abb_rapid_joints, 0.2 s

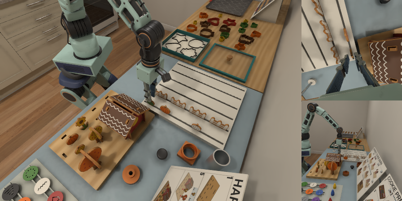R joints 44 23 19 111 -10 48 2, 423 -209 88, 0 0 -100, -38 -93 0, 22. Torso joints 335. Base. Camera 512 -628 609, -12 60 -79, 98 21 0
MoveAbsJ [43.8,22.8,18.9,111.0,-9.7,47.6,2.4], vmax, fine, tool0;
g_MoveTo 21.9;
Set_torso [334.8];
Set_base [0.0,0.0,0.0];

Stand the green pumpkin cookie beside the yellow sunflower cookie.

MoveAbsJ [43.2,24.5,18.3,111.9,-10.5,45.2,3.0], vmax, fine, tool0;
Set_base [-0.2,0.0,0.0];
